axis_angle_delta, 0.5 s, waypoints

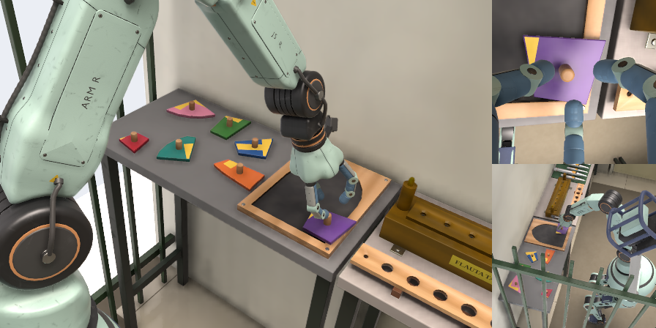R 429 -192 75, 27 -26 -93, -38 -91 15, 38, tips 0 -27 147, 23 14 147, -23 13 147. Base. Camera -252 -459 678, 67 45 -60, 59 -80 6

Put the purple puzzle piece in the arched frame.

position: 0.0 -0.3 0.2; rotation: -0.19 -0.85 0.48 3.5; gripper: 3.8; thumb: 0.0 0.0 0.0; index: 0.0 0.0 0.0; middle: 0.0 0.0 0.0
